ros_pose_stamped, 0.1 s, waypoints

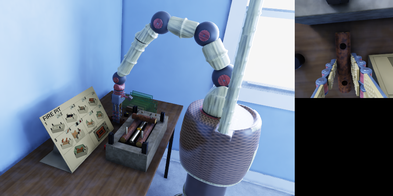R 626 34 47, 1 0 -100, -10 99 0, 31. Base. Camera -61 1087 793, 38 -82 -43, -89 -45 8
pose: {position: {x: 0.6259, y: 0.0345, z: 0.0469}, orientation: {x: -0.051, y: 0.999, z: 0.001, w: 0.005}}
gripper: {position: 0.0309}
base: {forward: 0.0000, left: 0.0000, turn_left: 0.000}

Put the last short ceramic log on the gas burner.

pose: {position: {x: 0.6258, y: 0.0344, z: 0.0756}, orientation: {x: -0.047, y: 0.999, z: 0.000, w: 0.002}}
gripper: {position: 0.0012}
base: {forward: 0.0007, left: -0.0001, turn_left: 0.000}
